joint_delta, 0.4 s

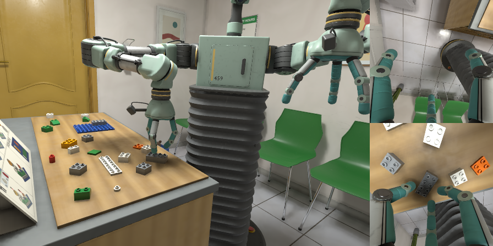R joints 87 46 -100 127 -129 99 51, 386 -195 59, 0 -1 -100, -100 0 0, 44, tips 0 -45 146, 19 11 146, -19 11 147. L joints 104 44 -88 103 -120 124 -73, 481 227 249, 0 0 -100, 0 -100 0, 142, tips 0 82 147, 71 -41 147, -71 -41 147. Torso joints 338. Base. Camera 1025 23 298, -95 -20 -23, -22 97 6

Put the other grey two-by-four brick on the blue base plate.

R495502499498497496501501t500500500i500500500m500500500 L500500500499500500500500 B500500500
